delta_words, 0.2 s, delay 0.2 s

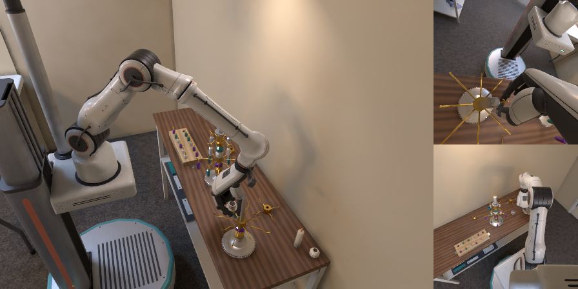R 92 841 709, 32 95 -8, -93 32 15, 0, tips 28 51 176, 30 82 177, 8 57 91, -14 54 84, -30 54 77. Base. Camera 945, 2 60 80, 100 -3 0

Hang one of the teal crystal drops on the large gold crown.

R down 1 near 1 tipaway 0t500503499i500497499m499500500r500500499l501500501 B500500500
